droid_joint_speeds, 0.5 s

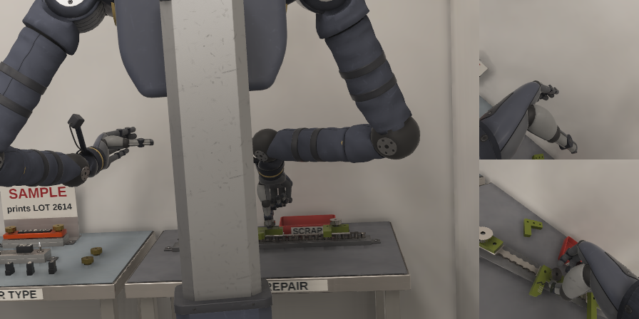R joints 5 27 -49 106 -13 -71 69, 415 -133 65, 1 1 -100, 98 -20 0, 19, tips 15 23 124, 15 71 125, 6 43 74, -10 40 66, -21 39 59. L joints -16 37 -20 106 16 20 98, 456 158 278, 39 -92 6, -91 -40 -11, 96, tips 15 12 123, 21 -106 124, 4 -106 125, -13 -107 122, -28 -104 102. Torso joints 930. Camera -1419 22 527, 98 -5 -17, -6 -100 -6

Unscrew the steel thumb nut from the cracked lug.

[-0.04, -0.55, 0.25, -0.28, -0.45, -0.70, 0.71, 0.80, 0.000, 0.000, 0.000, 0.000, 0.000, 0.000, 0.000, 0.000, 0.000, 0.000, 0.000, 0.000, 0.000, 0.000, 0.000, -0.01, -0.01, 0.00, 0.01, 0.00, -0.01, -0.01, 0.00, 0.000, 0.000, 0.000, 0.000, 0.000, 0.000, 0.000, 0.000, 0.000, 0.000, 0.000, 0.000, 0.000, 0.000, 0.000, 0.001]
